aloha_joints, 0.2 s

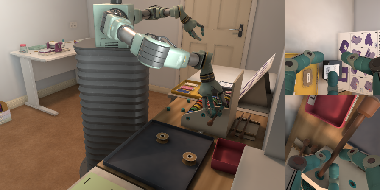R joints 73 60 -92 106 82 -87 -74, 519 -374 140, 31 -16 -94, -83 43 -35, 18, tips 0 -12 148, 16 12 148, -16 12 148. L joints 92 68 -85 127 81 -98 -75, 538 368 358, 68 18 -71, 68 18 71, 33, tips 0 25 146, 21 -12 147, -22 -12 147. Torso joints 409. Base. Camera 268 -1273 594, -7 92 -39, 100 8 1
[1.604, 1.194, -1.492, 2.213, 1.410, -1.713, -1.307, 0.24, 0.000, 0.025, 0.146, 0.021, -0.012, 0.147, -0.022, -0.012, 0.147, 1.279, 1.044, -1.598, 1.856, 1.427, -1.513, -1.287, 0.13, 0.000, -0.012, 0.148, 0.016, 0.012, 0.148, -0.016, 0.012, 0.148, 0.409, 0.000, 0.000, 0.000]

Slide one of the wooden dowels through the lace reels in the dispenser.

[1.604, 1.194, -1.492, 2.213, 1.410, -1.714, -1.307, 0.24, 0.000, 0.025, 0.147, 0.021, -0.013, 0.147, -0.021, -0.013, 0.147, 1.310, 1.083, -1.581, 1.868, 1.521, -1.526, -1.243, 0.19, 0.000, -0.018, 0.146, 0.021, 0.014, 0.147, -0.021, 0.014, 0.147, 0.409, 0.000, 0.000, 0.000]
